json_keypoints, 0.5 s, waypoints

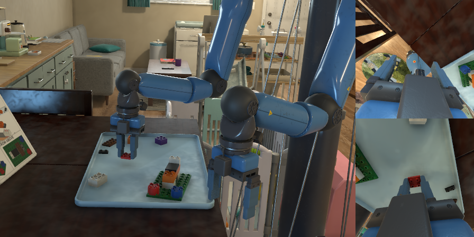R 491 -259 48, 0 -1 -100, 58 -82 1, 31. L 536 217 100, 0 0 -100, 0 -100 0, 94. Base. Camera 1182 784 547, -62 -73 -29, -77 64 4
{"right": {"points": [490.7, -257.7, 167.5, 476.4, -237.9, 47.3, 505.6, -279.3, 47.7]}, "left": {"points": [536.3, 217.5, 219.9, 536.1, 160.5, 99.9, 536.1, 274.5, 99.9]}, "base": [0.0, 0.0, 0.000]}

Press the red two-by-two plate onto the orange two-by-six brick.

{"right": {"points": [500.1, -118.9, 197.5, 487.8, -103.0, 77.5, 512.9, -135.2, 77.6]}, "left": {"points": [536.2, 217.5, 220.0, 536.1, 160.4, 100.0, 536.0, 274.4, 99.9]}, "base": [0.2, 0.1, 0.000]}
